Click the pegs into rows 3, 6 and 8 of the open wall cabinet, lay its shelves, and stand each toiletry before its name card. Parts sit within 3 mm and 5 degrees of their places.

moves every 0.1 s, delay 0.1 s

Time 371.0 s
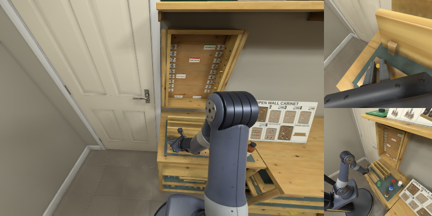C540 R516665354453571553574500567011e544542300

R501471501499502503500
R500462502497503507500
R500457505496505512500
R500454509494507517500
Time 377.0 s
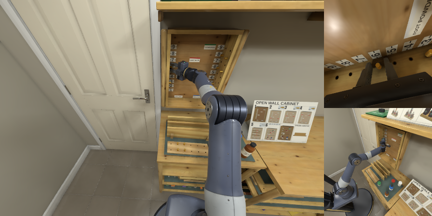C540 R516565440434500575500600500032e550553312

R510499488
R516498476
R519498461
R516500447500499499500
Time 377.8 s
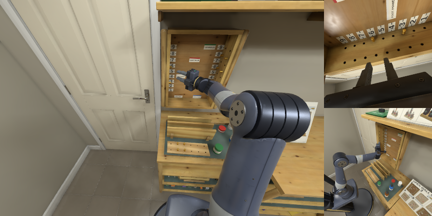C540 R525569403432503573508600504032e552533284

R503534440509488479500
R503541446510487476500
R503544453511486474500
R503545458511486473500
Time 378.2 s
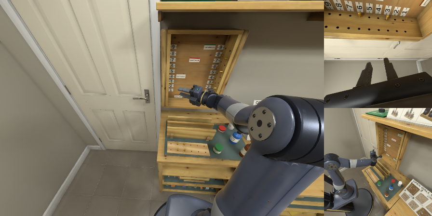C540 R526585380423517562538590523032e553530275

R504546459511485472500
R504546460511485472500
R505546462512486473500
R506546462512486473500
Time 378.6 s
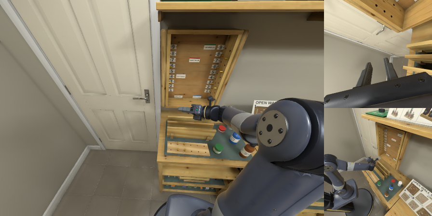C540 R528605362423539551563562547032e554529271

R506545461511486473500
R506546461511486472500
R507547463511486473500
R506551467510487475500
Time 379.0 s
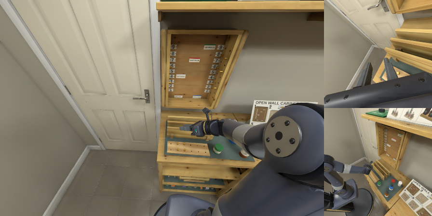C540 R531626346433560545568524569032e552527267

R504556473509489479500
R502556481506492485500
R500551489503495491500
R499539495501498495500
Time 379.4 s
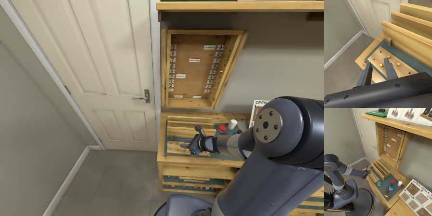C540 R532649337443570544562502578032e555531279

R500525498
R500512499
hold
R500500500
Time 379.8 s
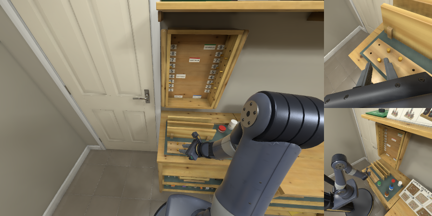C540 R531656337444571544562500578032e557535286

hold
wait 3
R500499501
hold
R500500500501499500500
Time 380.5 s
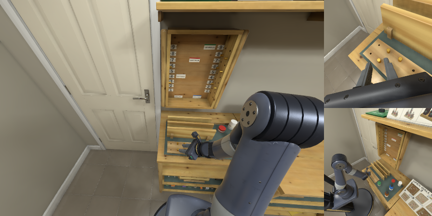C540 R531656337444571544562500578032e557535286

hold
R500500499500500500500
R500500500500500500488
R498504502
R495510504
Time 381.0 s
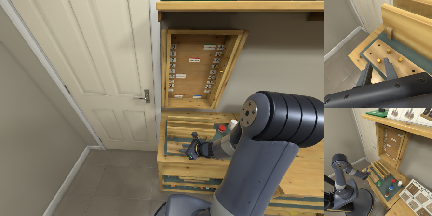C540 R531657338444571544561500579027e557535287

R491516506
R489520508
R490517507
R493512504500501500481
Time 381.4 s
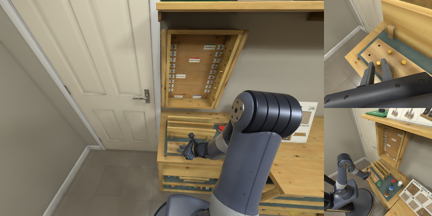C540 R527664341444571543561500579020e556541297

R497506501
R500501500500500500500
hold
R500499500
